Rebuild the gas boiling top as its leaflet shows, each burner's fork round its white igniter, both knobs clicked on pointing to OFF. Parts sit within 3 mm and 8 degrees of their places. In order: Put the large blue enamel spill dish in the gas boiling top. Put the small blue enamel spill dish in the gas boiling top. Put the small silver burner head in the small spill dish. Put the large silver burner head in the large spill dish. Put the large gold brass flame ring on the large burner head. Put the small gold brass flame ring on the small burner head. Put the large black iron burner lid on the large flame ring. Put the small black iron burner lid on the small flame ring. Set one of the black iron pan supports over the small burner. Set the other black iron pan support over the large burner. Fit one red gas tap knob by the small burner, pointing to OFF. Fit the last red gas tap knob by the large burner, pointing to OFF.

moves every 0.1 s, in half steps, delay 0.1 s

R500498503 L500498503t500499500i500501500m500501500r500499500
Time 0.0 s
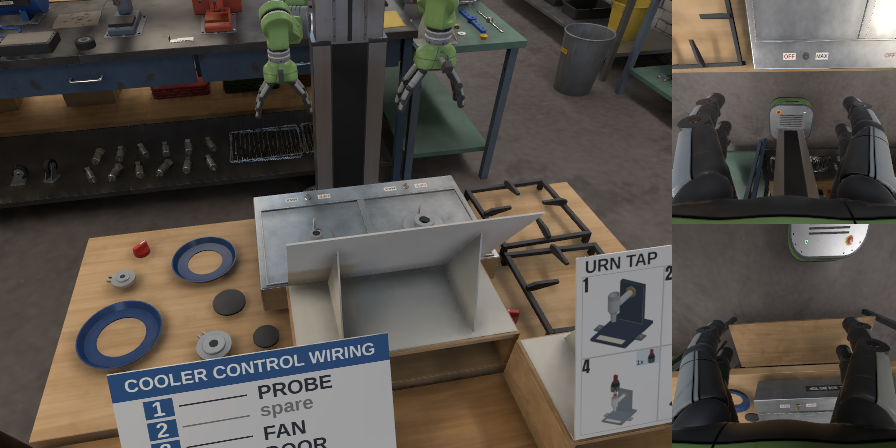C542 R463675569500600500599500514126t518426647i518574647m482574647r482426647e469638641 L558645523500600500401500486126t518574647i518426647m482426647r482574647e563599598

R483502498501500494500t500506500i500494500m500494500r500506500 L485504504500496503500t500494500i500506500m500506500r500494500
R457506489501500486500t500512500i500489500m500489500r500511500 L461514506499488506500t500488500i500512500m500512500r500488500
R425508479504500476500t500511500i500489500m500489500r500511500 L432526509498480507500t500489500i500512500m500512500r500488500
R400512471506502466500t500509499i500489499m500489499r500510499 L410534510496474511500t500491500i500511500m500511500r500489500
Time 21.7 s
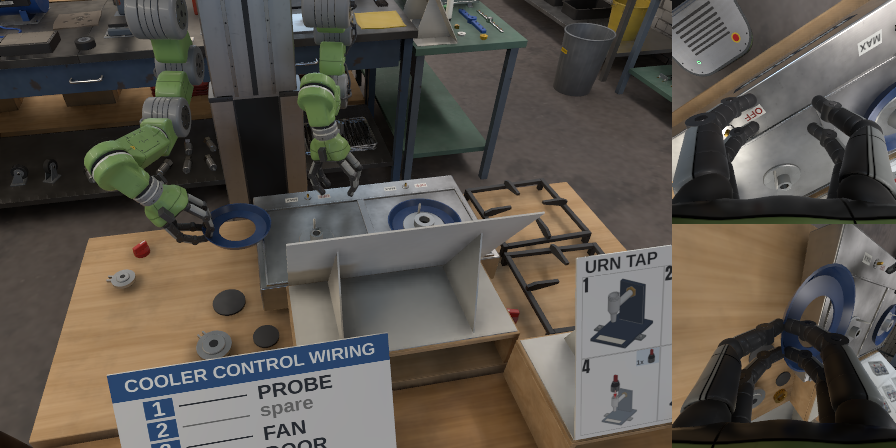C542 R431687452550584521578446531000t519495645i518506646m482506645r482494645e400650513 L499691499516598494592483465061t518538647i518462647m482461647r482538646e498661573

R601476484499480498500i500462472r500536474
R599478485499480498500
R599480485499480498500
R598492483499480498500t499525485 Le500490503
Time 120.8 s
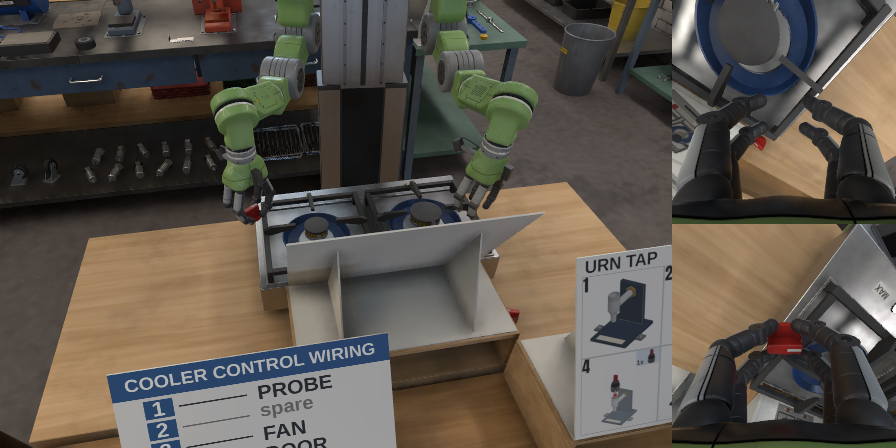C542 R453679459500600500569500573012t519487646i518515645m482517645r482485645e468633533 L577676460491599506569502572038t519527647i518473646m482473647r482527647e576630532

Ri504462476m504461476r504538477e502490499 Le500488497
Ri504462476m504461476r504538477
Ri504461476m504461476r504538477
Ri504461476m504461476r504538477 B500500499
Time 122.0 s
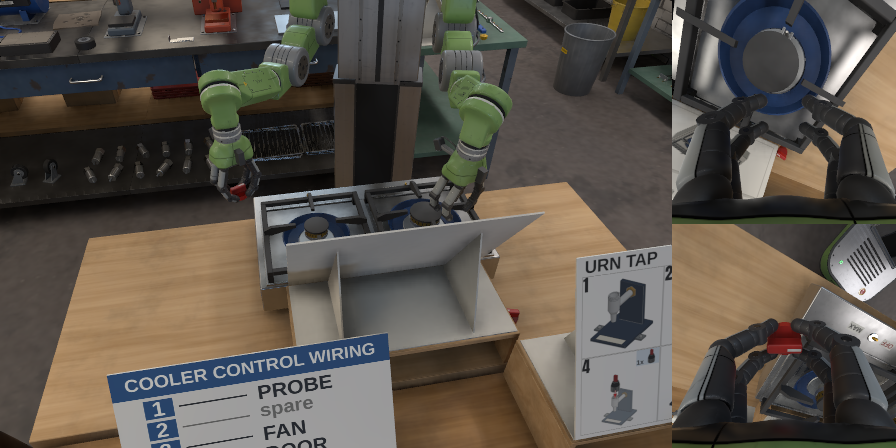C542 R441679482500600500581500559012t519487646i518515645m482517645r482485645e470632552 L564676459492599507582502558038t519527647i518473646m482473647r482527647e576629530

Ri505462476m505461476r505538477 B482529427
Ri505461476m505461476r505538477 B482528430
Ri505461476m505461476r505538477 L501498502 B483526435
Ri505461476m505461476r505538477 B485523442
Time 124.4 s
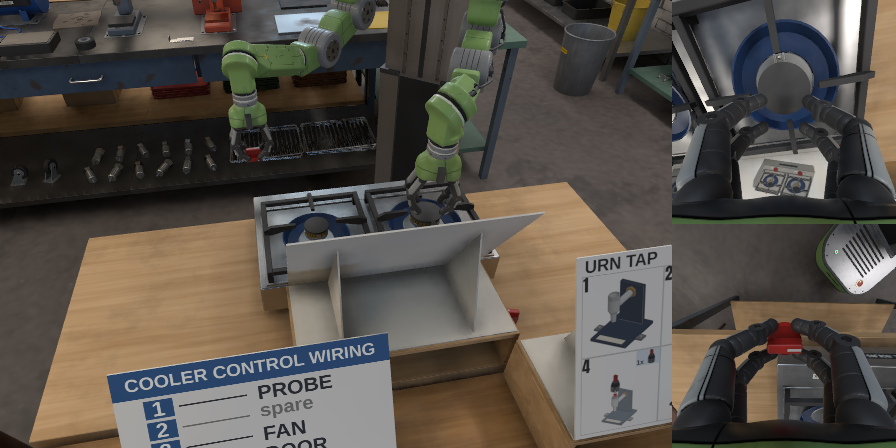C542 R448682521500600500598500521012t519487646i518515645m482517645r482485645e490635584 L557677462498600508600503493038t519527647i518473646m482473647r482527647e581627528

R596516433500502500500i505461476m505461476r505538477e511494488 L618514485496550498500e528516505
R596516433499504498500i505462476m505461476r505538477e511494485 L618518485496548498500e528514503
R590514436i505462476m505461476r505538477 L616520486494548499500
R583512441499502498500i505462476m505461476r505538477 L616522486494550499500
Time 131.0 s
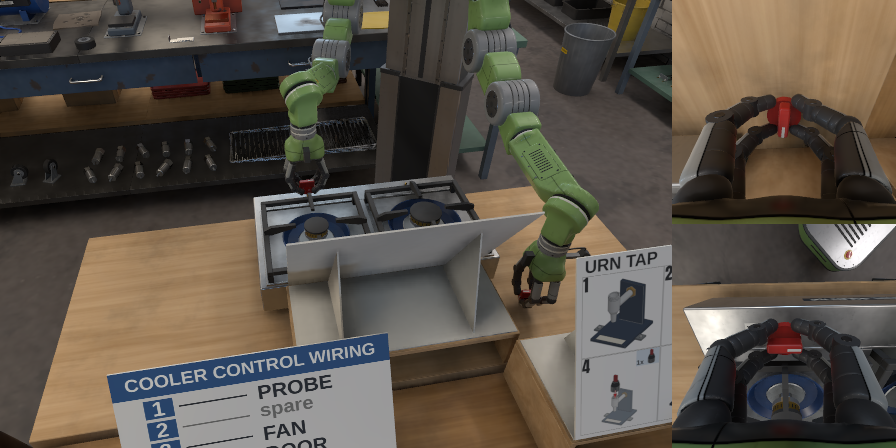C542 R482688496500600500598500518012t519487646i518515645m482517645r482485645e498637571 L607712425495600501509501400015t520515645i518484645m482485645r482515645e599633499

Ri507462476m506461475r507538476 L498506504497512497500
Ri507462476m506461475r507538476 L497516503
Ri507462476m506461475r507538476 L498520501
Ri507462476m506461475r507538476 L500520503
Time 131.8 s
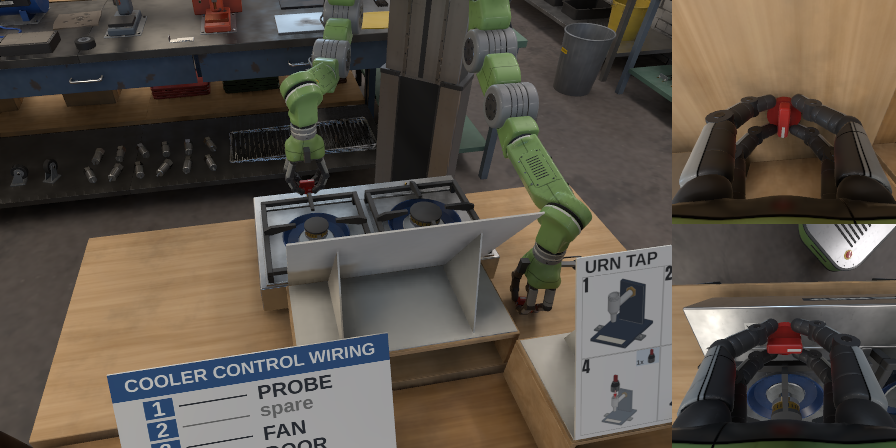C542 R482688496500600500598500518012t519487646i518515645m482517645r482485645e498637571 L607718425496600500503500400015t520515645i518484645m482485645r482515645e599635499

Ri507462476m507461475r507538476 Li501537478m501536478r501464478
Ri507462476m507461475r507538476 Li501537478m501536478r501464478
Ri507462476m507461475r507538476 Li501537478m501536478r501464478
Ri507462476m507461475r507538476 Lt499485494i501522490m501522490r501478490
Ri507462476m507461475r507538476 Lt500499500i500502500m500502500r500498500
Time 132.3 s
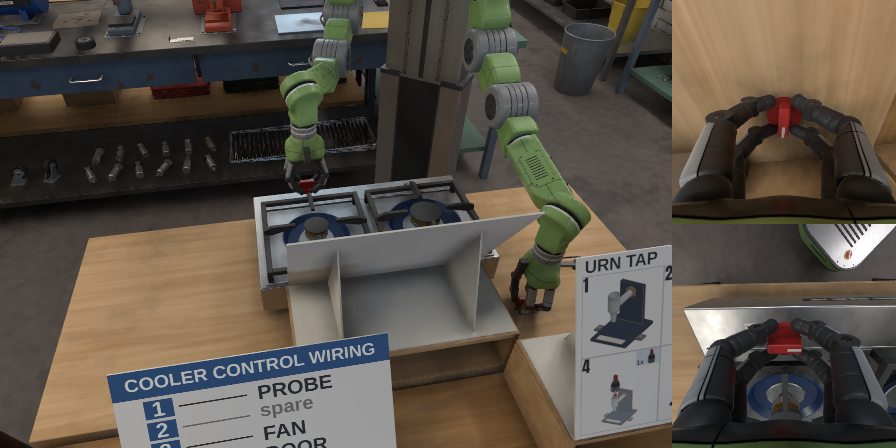C542 R482688496500600500598500518012t519487646i518515645m482517645r482485645e498637571 L606718425496600500503500400016t520515645i518483645m482485645r482515645e598635499

Ri507462476m507461475r507538476 Lt500501500i500499500m500499500r500501500
Ri507462476m507461475r507538476 Lt500501500i500499500m500499500r500501500
Ri507462476m507461475r507538476 L500500503t500501499i500499499m500499499r500501499
Ri507462476m507461475r507538476 Lt500502500i500498500m500498500r500501500
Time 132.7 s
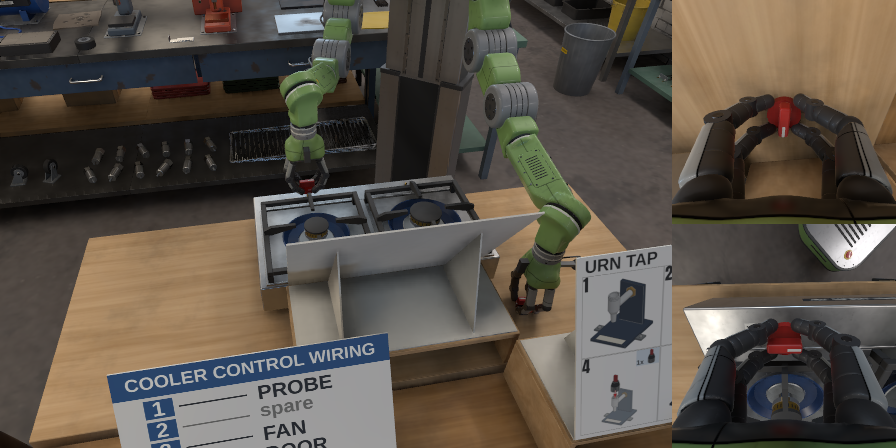C542 R482688496500600500598500518012t519487646i518515645m482517645r482485645e498637571 L606718425496600500503500400020t520517646i518481645m482483646r482517646e598635499

Ri507462476m507461475r507538476 Lt500504500i500496500m500497500r500503500
Ri507462476m507461475r507538476 Lm500497500r500503500
Ri507462476m507461475r507538476 Lt499504500i500496501
Ri507462476m507461475r507538476 Lm500499500
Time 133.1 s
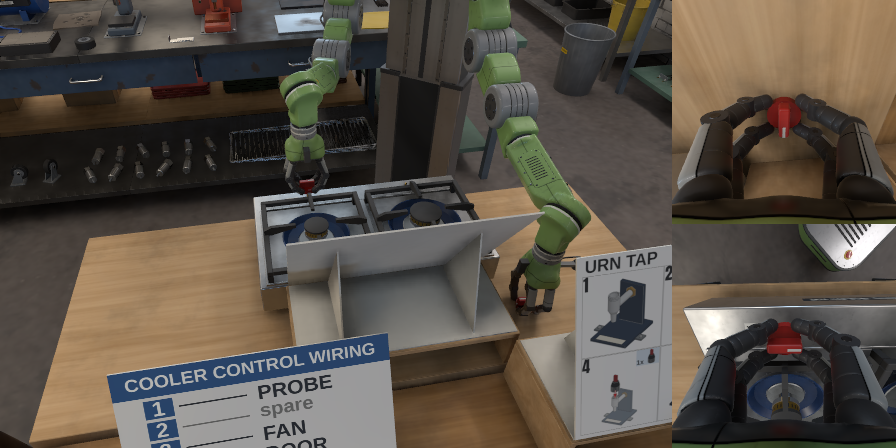C542 R482688496500600500598500518012t519487646i518515645m482517645r482485645e498637571 L606718425496600500503500400025t520520645i518479645m482480645r482520646e599635499

Ri507462476m507461475r507538476 L500490503r500500499
Ri507462476m507461475r507538476 L500476503t500499500m500501500r500499500
Ri507462476m507461475r507538476 L500462503500498500500t500503501i500497501m500496501r500504501
Ri507462476m507461475r507538476 L500456503500492500500m500495501r500506501
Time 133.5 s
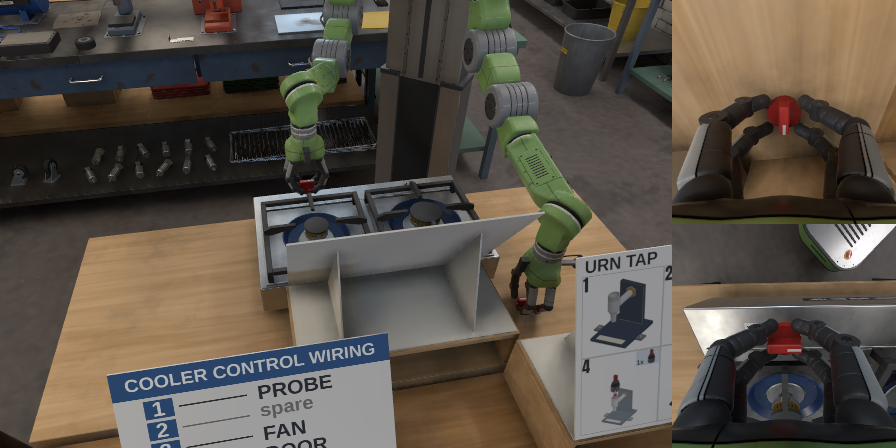C542 R482688496500600500598500518012t519487646i518515645m482517645r482485645e498637571 L606716425496600500503500400029t519522645i518477646m482480645r482520645e598634500

Ri507462476m507461475r507538476 L498464504500480500500t499504501i500497501m500494501
Ri507462476m507461475r507538476 L500478503502464499500
Ri507462476m507461475r507538476 L500488503502452499500
Ri507462476m507461475r507538476 L498490501502444499500t500501500r500501500
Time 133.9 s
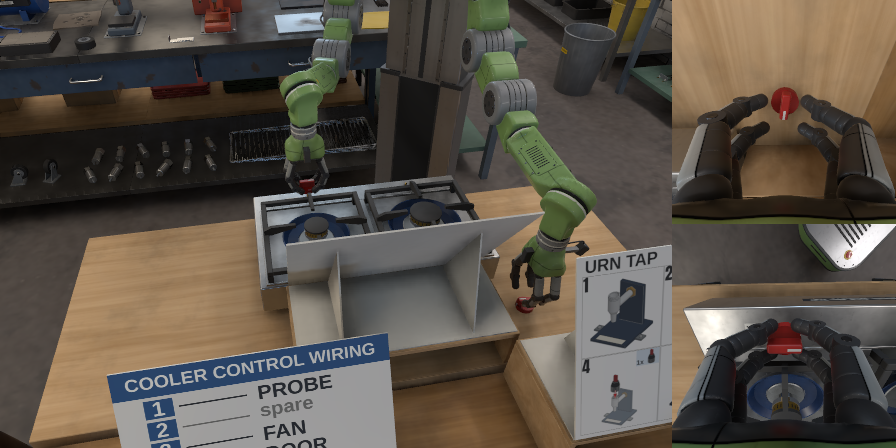C542 R482688496500600500598500518012t519487646i518515645m482517645r482485645e498637571 L607709425497600499519500402036t519526646i518474647m482474646r482526646e598634501

Ri507462476m507461475r507538476 L500494503502442499500
Ri507462476m507461475r507538476 L500494503502440499500
Ri507462476m507461475r507538476 L501494504502440499500
Ri507462476m507461475r507538476 L500494503499442498500
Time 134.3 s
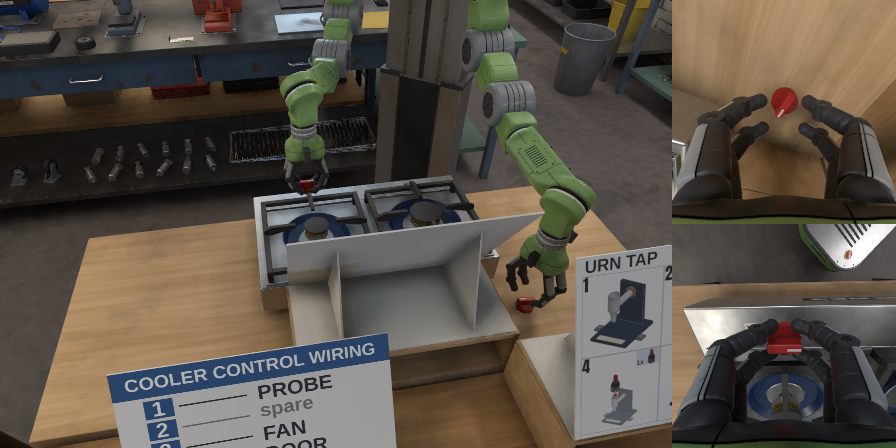C542 R482688496500600500598500518012t519487646i518515645m482517645r482485645e498637571 L607708425498600499564501423037t519527646i518474647m482474646r482527646e598635502

Ri507462476m507461475r507538476 L500494503500440500500
Ri507462476m507461475r507538476 L500494503502440499500
Ri507462476m507461475r507538476 L500494503502442499500
Ri507462476m507461475r507538476 L500494503502444499500
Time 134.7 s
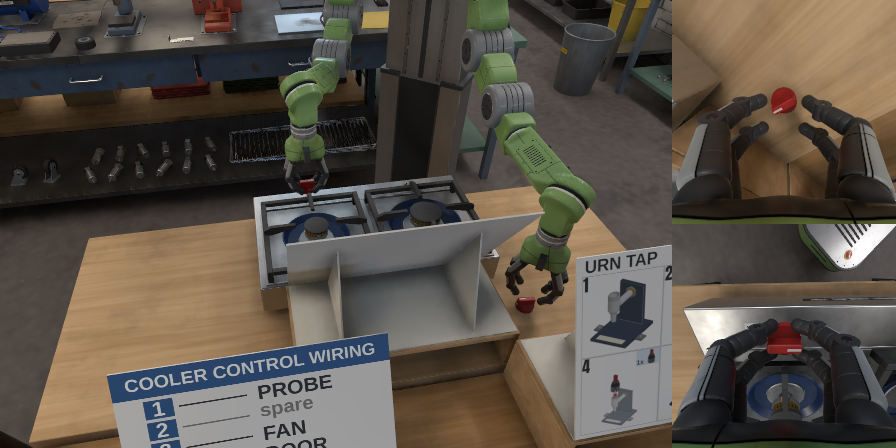C542 R482688496500600500598500518012t519487646i518515645m482517645r482485645e498637571 L607707425499600499589500454037t519527646i518474647m482474646r482527646e597636502

Ri507462476m507461475r507538476 L500494503501452502500
Ri507462476m507461475r507538476 L500496503501464502500
Ri507462476m507461475r507538476 L500496503500478500500
Ri507462476m507461475r507538476 L500496503
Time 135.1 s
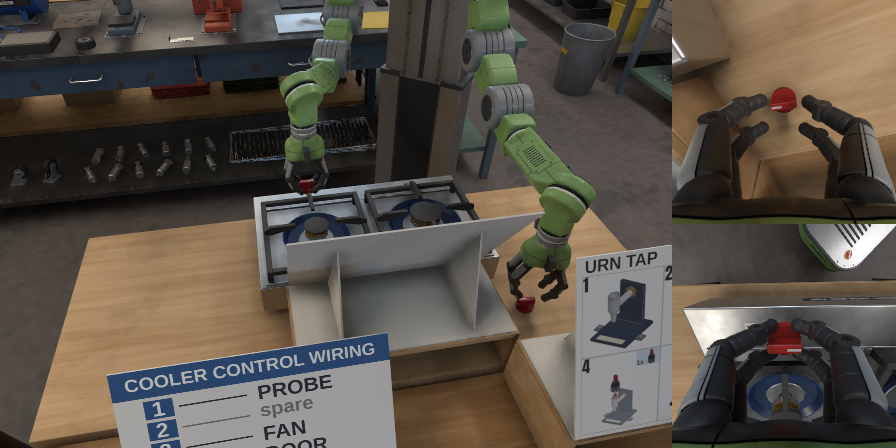C542 R482688496500600500598500518012t519487646i518515645m482517645r482485645e498637571 L607706425499600500600501491037t519527646i518474647m482474646r482527646e597637502

Ri507462476m507461475r507538476
Ri507462476m507461475r507538476 L500498503500500500500
Ri507462476m507461475r507538476
Ri507462476m507461475r507538476 L500506503500496500500
Ri507462476m507461475r507538476 L498526501502488499500
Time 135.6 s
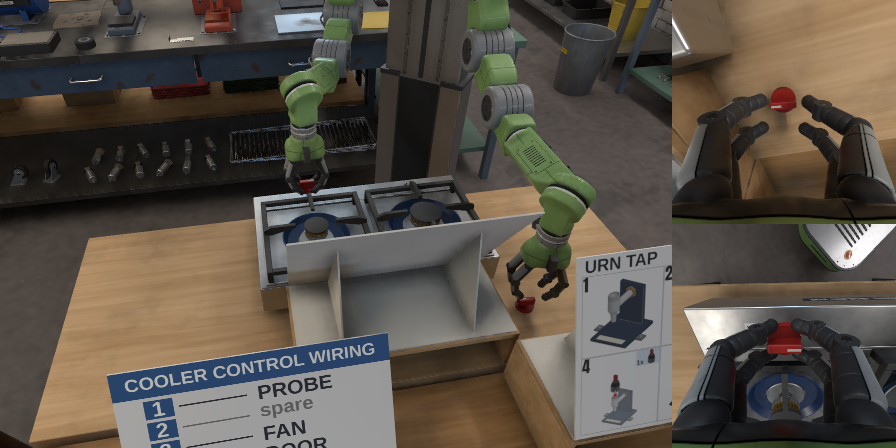C542 R482688496500600500598500518012t519487646i518515645m482517645r482485645e498637571 L607706425499600500600501493037t519527646i518474647m482474646r482527646e597637502

Ri507462476m507461475r507538476 L498540501502484499500
Ri507462476m507461475r508538476 L498544501
Ri508462476m507461475r508538476 L498536501
Ri508462476m507461475r508538476 L498522504
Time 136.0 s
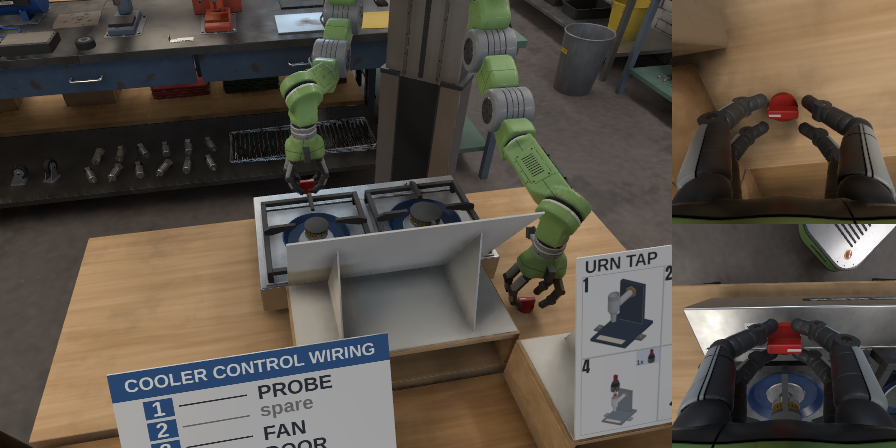C542 R482688496500600500598500518012t519487646i518515645m482517645r482485645e498637571 L607714425500600501600500501037t519527646i518474647m482474646r482527646e597638500

Ri508462476m507461475r508538476 L500510503t500496500i500505500m500505500r500496500
Ri508462476m507461475r508538476 L500504503
Ri508462476m507461475r508538476 L500502503t500496500i500505500
Ri508462476m507461475r508538476 Lt500496500i500505500m500505500r500496500
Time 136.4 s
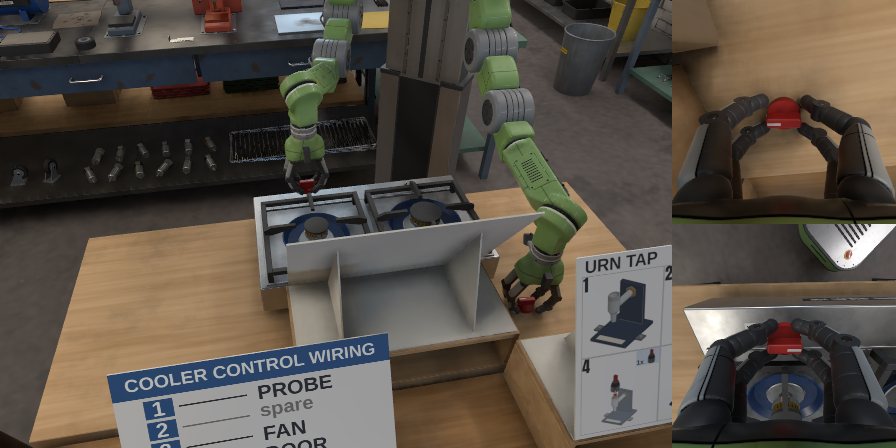C542 R482688496500600500598500518012t519487646i518515645m482517645r482485645e498637571 L607718425500600501600500501032t519524646i518476647m482477646r482524646e598638499

Ri508462476m507461475r508538476 Lt500496500i500505500m500505500r500496500
Ri508462476m507461475r508538476 Lt500496500i500505500
Ri508462476m507461475r508538476 Lt500496500i500505500m500505500r500496500
Ri508462476m508461475r508538476 Lt500501500i500505500m500500501r500496500
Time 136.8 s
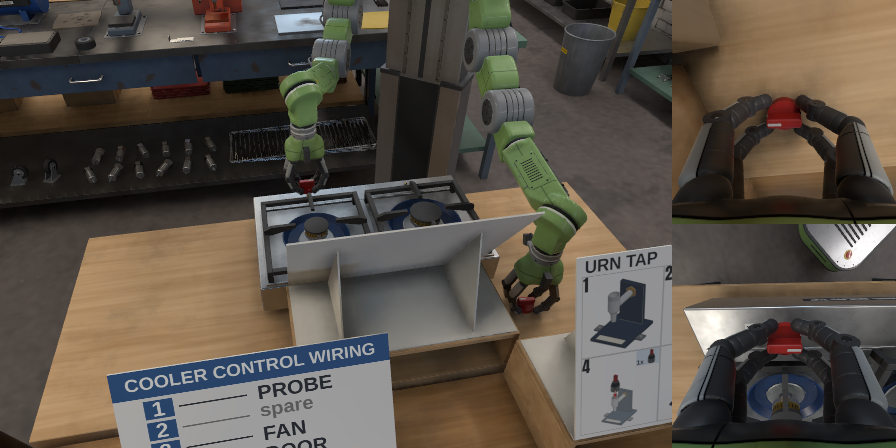C542 R482688496500600500598500518012t519487646i518515645m482517645r482485645e498637571 L606718424500600501600500501023t519519646i518480647m482481646r482520646e598638499

Ri508462476m508461474r508538476 Li500505500
Ri508462476m508461474r508538476 L501502504t500496499i500507498m500507498r500495499
Ri508462476m508461474r508538476 Lt500483494i500523490m500523490r500479491
Ri508462476m508461475r508538476 Lt500473487i500536479m500537479r500465480
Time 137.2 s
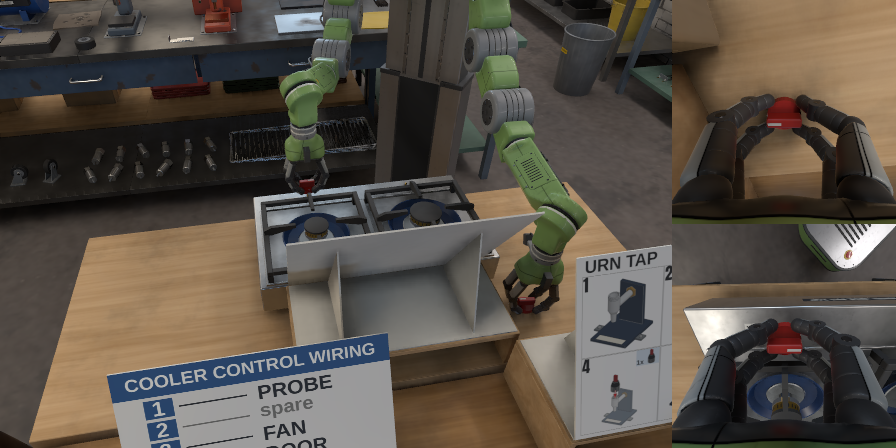C542 R482688496500600500598500518012t519487646i518515645m482517645r482485645e498637571 L606718425500600500600500501020t519518646i518482647m482482647r482518646e598638499

Ri508462476m508461475r508538476 Lt500471485i500540475m500539476r500460476
Ri508462476m508461474r508538476 L498492504t499473485
R500498503500502500500i508462476m508461474r508538476 L498474504t499474486r500462477
Ri508462476m508461474r508538476 L495450507499504498500
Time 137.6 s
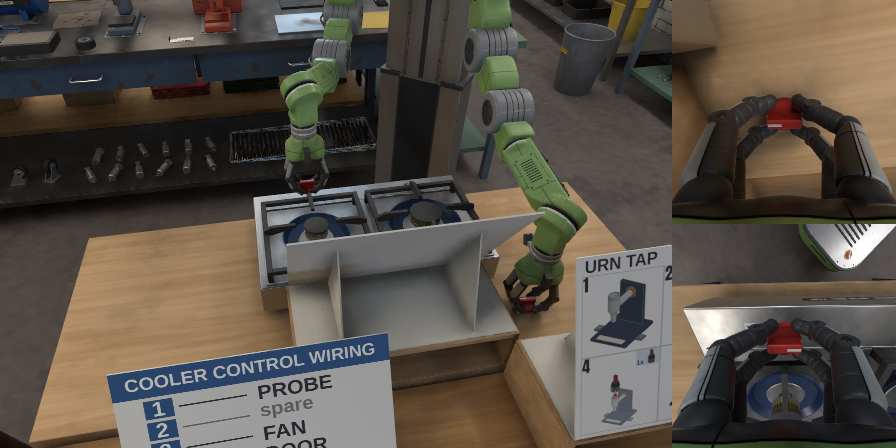C542 R482688496500600500598500518012t519487646i518515645m482517645r482485645e498637571 L607718425500600501600500501014t520514645i518485645m482485645r482516645e597639500

Ri508462476m508461474r508538476 L490428516500514500500i500538477
Ri508462476m508461474r508538476 L476412528500528500500
R500498503500500500500i508462476m508461474r508538476 L462398539500544500500
Ri508462476m508461474r508538476 L452400548502554499500
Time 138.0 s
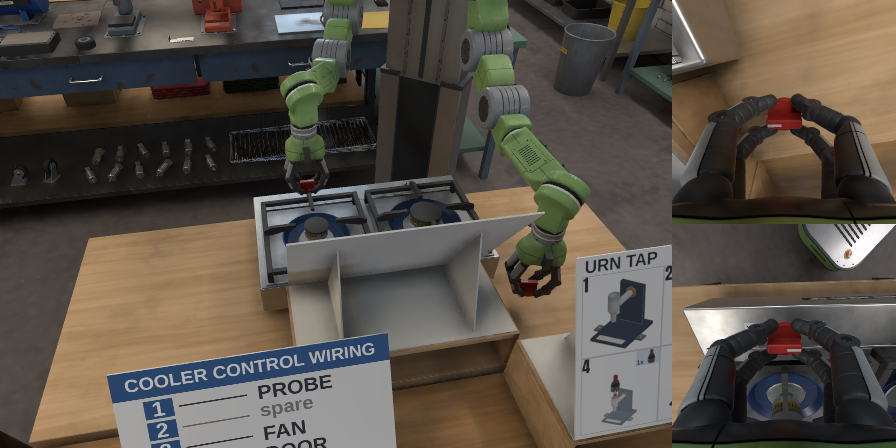C542 R482688496500600500599500517012t519487646i518515645m482517645r482485645e498637571 L604703427500600500599500490014t520514645i518485645m482485645r482516645e596638505

Ri508462476m508461474r508538476 L446412548503556500500
Ri508462476m508461474r508538476 L440432547503560500500
Ri508462476m508461474r508538476 L436456545503564500500
Ri508462476m508461474r508538476 L431474545503564500500
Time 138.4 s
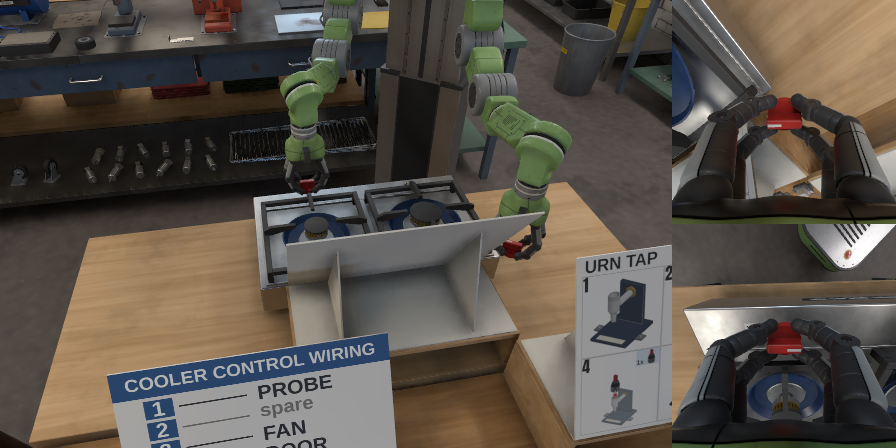C542 R482688496500600500599500517012t519487646i518515645m482517645r482485645e498637571 L593684438501600499587499450013t520514645i518485645m482485645r482516645e591635515

Ri508462476m508461474r508538476 L426482546503564500500
R500498503500500500500i508462476m508461474r508538476 L428484547503566500500
Ri508462476m508461474r508538476 L429486546501566502500
Rt497525486i508462476m508461474r508538476 L429486546500566500500
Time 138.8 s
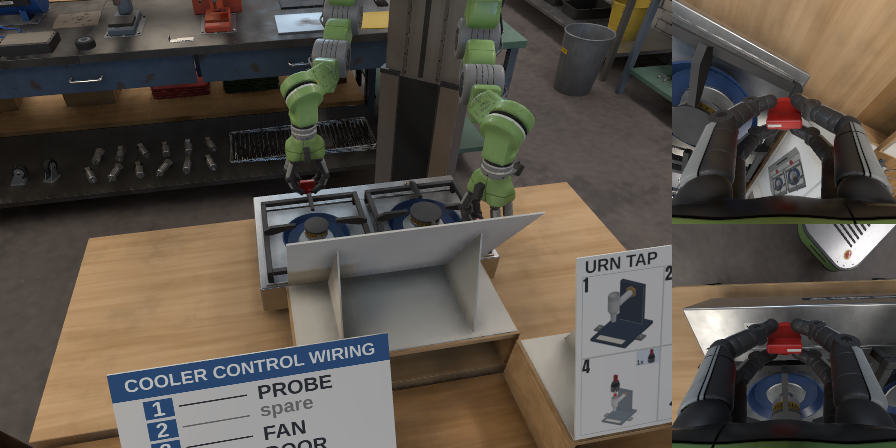C542 R482688496500600500599500517012t519487646i518515645m482517645r482485645e498637570 L578680447501600499553499415013t520514645i518485645m482486645r482516645e587633523

R500500503i508462476m508461474r508538476 L430486548500564500500
Ri508462476m508461474r508538476 L433488548501564502500
Ri508462476m508461474r508538476 L437492550503564500500
Ri508462476m508461474r508538476 L441496554503564500500t497475487i501538477m501537478r501462477
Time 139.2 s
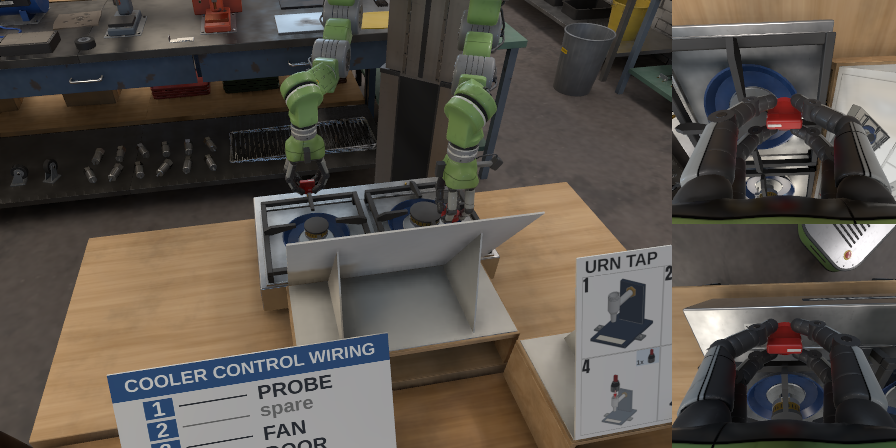C542 R482688496500600500599500517012t518487646i518515645m482517645r482485645e498637570 L563677457500600499505499400013t520514645i518485645m482486645r482516645e583632531

Ri508462476m508461474r508538476 L446498558501564502500i501538477m501537478r501462477e496508532
Ri508462476m508461474r508538476e499502498 L452498561501564502500i501538477m501537478r501462477e500518534
Ri508462476m508461474r508538476e499498498 L459500566500564500500t498475486i501538477m501537477r501463477e502514537
Ri508462476m508461474r508538476e499494498 L465500571500564500500i501538477m501537477r501463478e509510542
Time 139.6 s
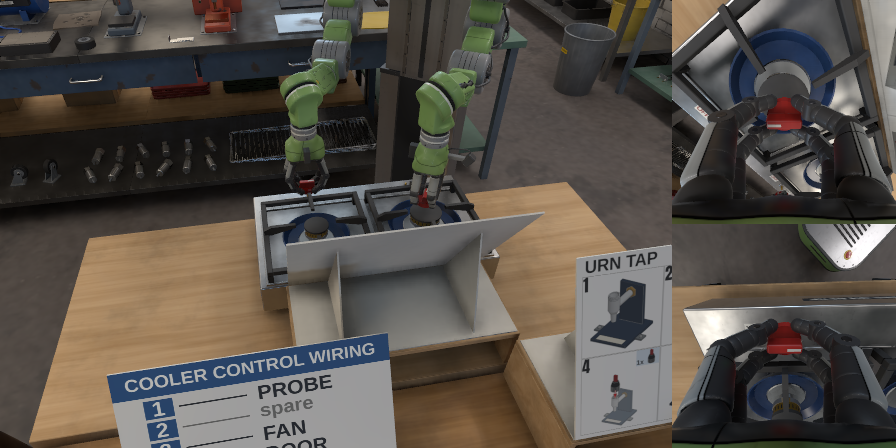C542 R482689496500600500599500517012t518487646i518515645m482517645r482485645e498638570 L551677470500600499457500410014t519514645i518485645m482485645r482516645e583633538

Ri508462476m508461474r508538476e499494498 L473500577501564502500i501538477m501537477r501463477e514510545
Ri508462476m508461474r508538476e499494498 L481500583501564502500i501538477m501537477r501463477e521512547
Ri508462476m508461474r508538476 L492502590503562500500i501538477m501537477r501463477e529508554
Ri508462476m508461474r508538476 L499514589503558500500i502538477m502537477r502463477
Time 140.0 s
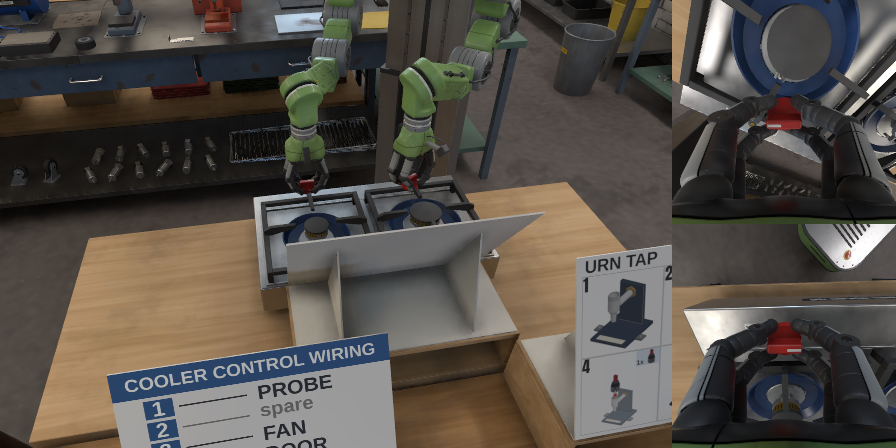C542 R482688496500600500599500517012t518487646i518515645m482517645r482485645e498636570 L544677486500600499419499441014t520514645i518485645m482485645r482516645e586635549

Ri508462476m508461474r508538476 L505532581501550502500i502538477m502537477r502463477
Ri508462476m508461474r508538476 L511546566501538502500i502538477m502537477r502463477
Ri508462476m508461474r508538476 L510548546502526499500i502538477m502537477r502463477
Ri508462476m508461474r508538476 L505538527502516499500i502538477m502537477r502463477
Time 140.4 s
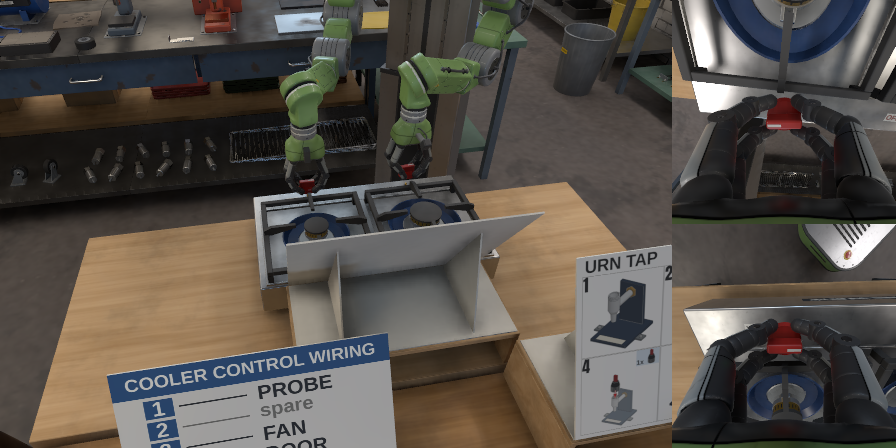C542 R482688496500600500599500517012t518487646i518515645m482517645r482485645e498636570 L546683504499600499403499476014t520514645i518485645m482485645r482516645e595638561

Ri508462476m508461474r508538476 L502516512i502538477m502537477r502463477
Ri508462476m508461474r508538476 Li502538477m502537477r502463477
Ri508462476m508461474r508538476 Li502538477m502537477r502463477
Ri508462476m508461474r508538476 Li502537477m502537477r502463477
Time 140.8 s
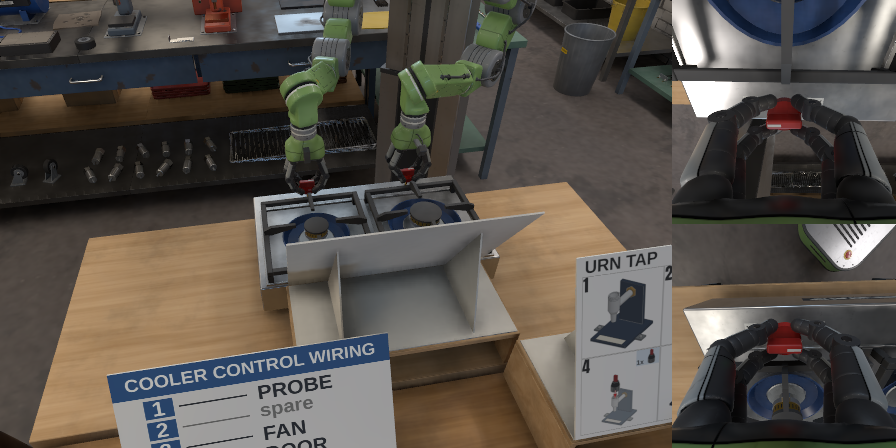C542 R482688496500600500599500517012t518487646i518515645m482517645r482485645e498636570 L546688507499600500401500483014t520514645i518485645m482485645r482516645e598640563

Ri508462476m508461474r508538476 Li502537477m502537477r502463477
Ri508462476m508461474r508538476 L501500502i502538477m502537477r502463477
R501498502i508462476m508461474r508538476 L503502500i502538477m502537477r502463477
Ri508462476m508461474r508538476 Li502538477m502537477r502463477
Ri508462476m508461474r508538476 Li502537477m502537477r502463477
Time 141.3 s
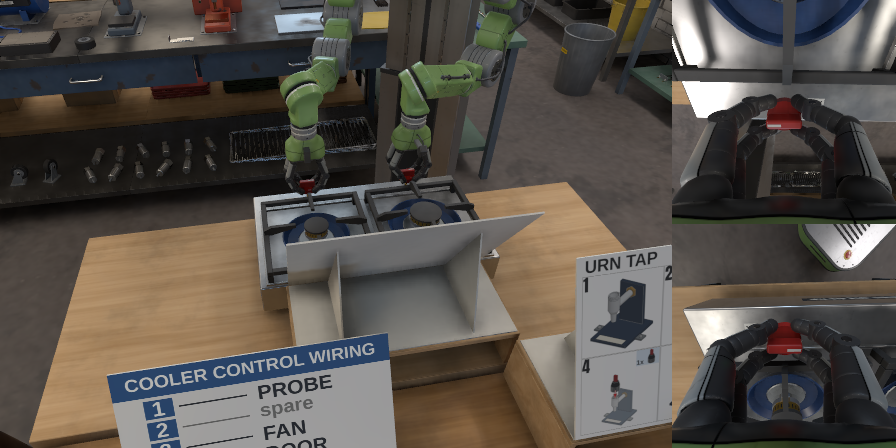C542 R482688496500600500599500517012t518487646i518515645m482517645r482485645e498636570 L547688507499600500402499483014t520514645i518485645m482485645r482516645e598640563

Ri508462476m508461474r508538476 Li502537477m502537477r502463477
Ri508462476m508461474r508538476 Li502538477m502537477r502463477
Ri508462476m508461474r508538476 Li502538477m502537477r502463477
Ri508462476m508461474r508538476 L498500501502508499500i502538477m502537477r502463477
R501500502i508462476m508461474r508538476 L498504501500518497500i502537477m502537477r502463477
R501508502497498500500i508462476m508461474r508538476 L498508501500514497500i502537477m502537477r502463477
R500514503i508462476m508461474r508538476 L500510503i502538477m502537477r502463477
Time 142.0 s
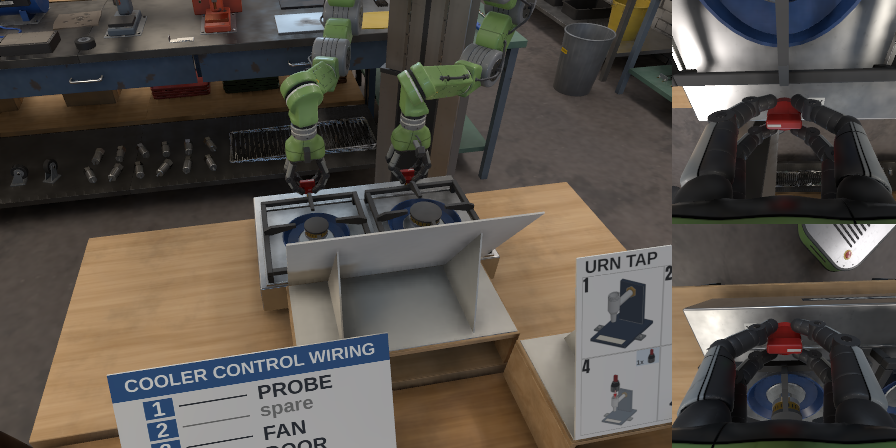C542 R482688496500600500599500517012t518487646i518515645m482517645r482485645e498636570 L546689507501600501401501489014t520514645i518485645m482485645r482516645e597640563

R498514501497498500500i508462476m508461474r508538476 L500512503i502538477m502537477r502463477
R498514501i508462476m508461474r508538476 L501512502i502538477m502537477r502463477
R500514503i508462476m508461474r508538476 L501514502i502537477m502537477r502463477
R501514502i508462476m508461474r508538476 L501514502i502537477m502537477r502463477
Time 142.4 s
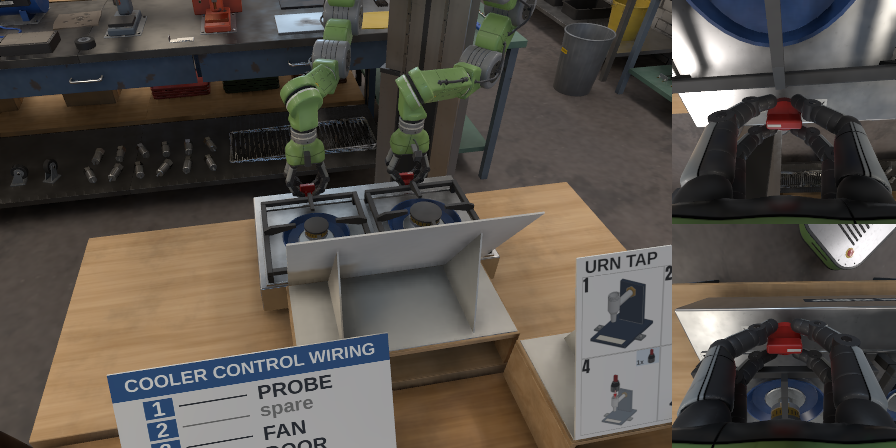C542 R482692496500600499598500518012t518487646i518515645m482517645r482485645e498638571 L546692507501600501400501491014t520514645i518485645m482485645r482516645e597641562

R501516502i508462476m508461474r508538476 L500516503i502538477m502537477r502463477
R501516502i508462476m508461474r508538476 L500518503i503538477m503537477r503463477
R501520502i508462476m508461474r508538476 L501518502i503537478m503537478r503463478
R500526503i508462477m508461475r508538476 L501524502i503538477m503537477r503464478
